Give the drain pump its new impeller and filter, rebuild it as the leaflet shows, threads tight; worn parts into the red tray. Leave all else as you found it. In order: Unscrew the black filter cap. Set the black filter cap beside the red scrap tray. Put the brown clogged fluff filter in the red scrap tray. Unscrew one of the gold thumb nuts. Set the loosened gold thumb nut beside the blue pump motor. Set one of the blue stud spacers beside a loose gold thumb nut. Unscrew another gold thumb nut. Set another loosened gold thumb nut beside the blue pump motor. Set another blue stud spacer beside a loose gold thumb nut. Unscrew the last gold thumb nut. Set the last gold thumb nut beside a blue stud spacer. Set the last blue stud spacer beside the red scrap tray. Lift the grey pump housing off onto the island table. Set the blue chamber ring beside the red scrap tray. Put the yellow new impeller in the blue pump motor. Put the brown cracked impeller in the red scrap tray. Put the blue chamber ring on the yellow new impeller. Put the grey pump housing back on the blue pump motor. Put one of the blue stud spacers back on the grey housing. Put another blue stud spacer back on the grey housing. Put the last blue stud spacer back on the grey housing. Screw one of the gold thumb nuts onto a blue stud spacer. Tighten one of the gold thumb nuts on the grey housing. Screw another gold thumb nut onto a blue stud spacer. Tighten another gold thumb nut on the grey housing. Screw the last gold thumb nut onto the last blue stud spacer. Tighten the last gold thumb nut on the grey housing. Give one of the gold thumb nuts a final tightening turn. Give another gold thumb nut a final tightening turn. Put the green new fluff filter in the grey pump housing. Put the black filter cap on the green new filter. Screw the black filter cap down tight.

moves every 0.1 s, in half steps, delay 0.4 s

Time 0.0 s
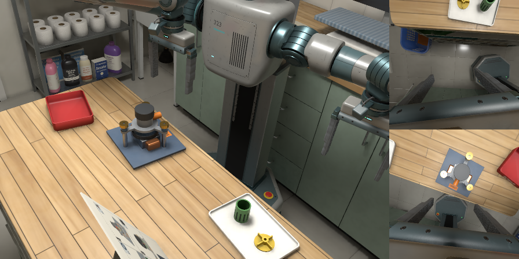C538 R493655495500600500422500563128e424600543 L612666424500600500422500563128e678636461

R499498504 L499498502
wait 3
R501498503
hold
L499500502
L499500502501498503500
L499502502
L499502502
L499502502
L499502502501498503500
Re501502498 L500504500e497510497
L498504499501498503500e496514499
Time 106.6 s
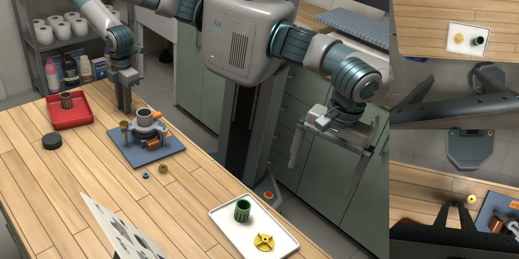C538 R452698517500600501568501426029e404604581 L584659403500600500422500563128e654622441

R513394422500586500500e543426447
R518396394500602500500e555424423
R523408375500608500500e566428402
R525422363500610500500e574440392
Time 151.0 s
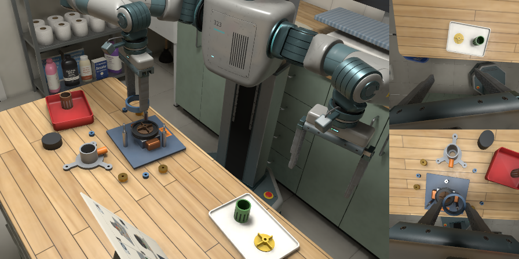C538 R466667487500600499445501583071e413609554 L584659403500600500422500563128e655621441

R424568601
R427574598
R435578588
R446578575
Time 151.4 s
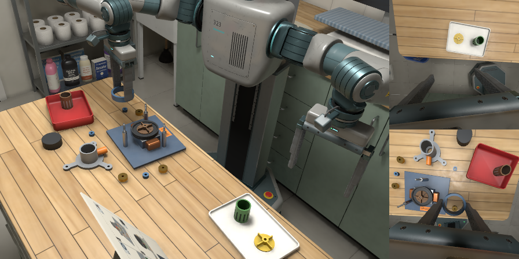C538 R452672504500600499445501583071e403613574 L584659403500600500422500563128e655621441

R461566554
R475554536
R487540521
R492528510
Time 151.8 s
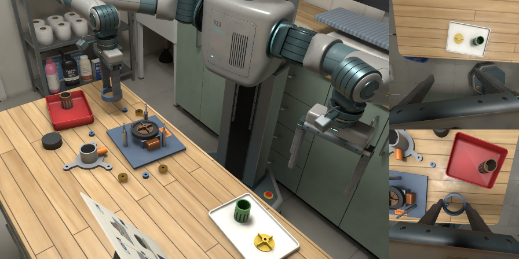C538 R440684520500600500444500583071e398622594 L584659403500600500422500563128e655621441

R499518504
hold
hold
R501500503
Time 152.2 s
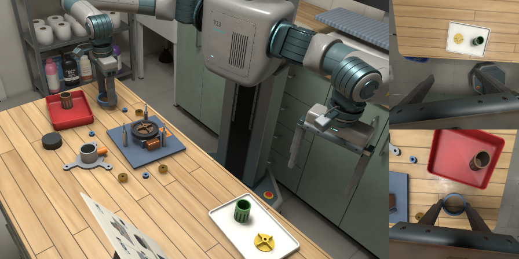C538 R435694527500600500445500583071e396629603 L584659403500600500422500563128e655621441

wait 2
R499500502500500500515 L482498490500494500460
L459502476500486500460
L427524455500472500460
R499496502 L404550439499462497460
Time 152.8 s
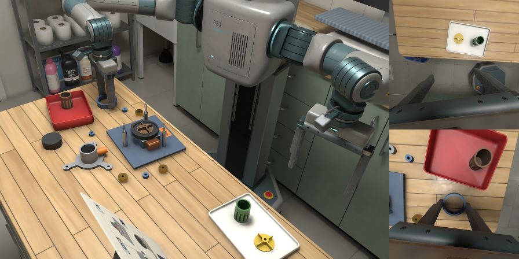C538 R435696528500600500445500583071e396630603 L584659403500600500422500563128e655621441

R501480503500498500500 L392580431498456499463
R505456497500494500500e501476492 L396598432498454499500
R520426479500482500500e505454466 L414610442497456501500
R535404457500470500460 L433610455497460501500
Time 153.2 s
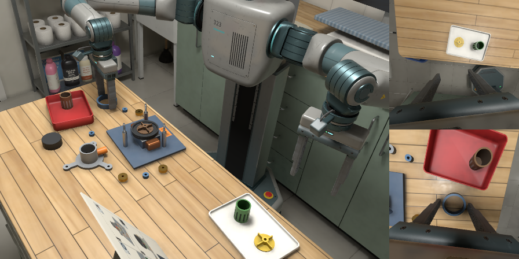C538 R435696528500600500445500583086e396630603 L579660400500600501418499558079e650620438

R557400430500460500460 L457594471497470501500
R572406410500454500471 L476568484497478501500e472520489
R585420396500452500500 L489542494
R592434389500452500500 L496524499
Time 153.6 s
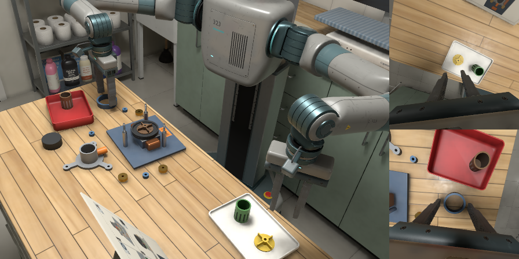C538 R435691527500600500442500581086e397627602 L562675388501600501406501535042e634622431

R593446385500452500500 L499516502499498502500
R594456382498452499500e561470354 L499510502
R594468382498452499500e568478358 L499506502
R593480384498454499500e571486368
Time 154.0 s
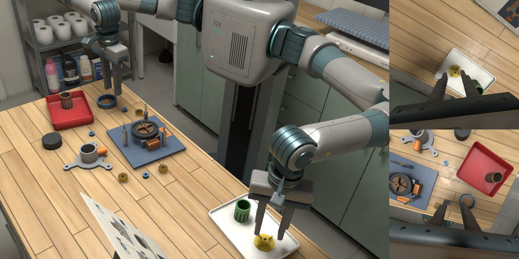C538 R445676513500600500424500565042e400617584 L557688384501600500402501521042e629626429

R582498399498460499500e568498384
R567512419498466499500
R542522449497478501500
R524522472497486501500
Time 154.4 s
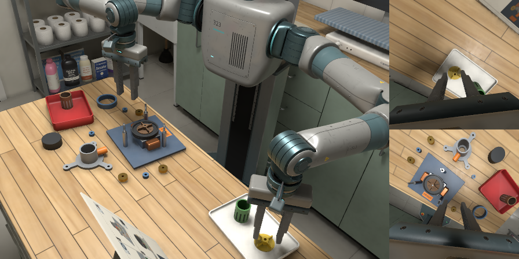C538 R461668494500600501409500542042e409612560 L556691384500600500402500521042e629627429

R510520489
R504514495498498499500
hold
L501498503
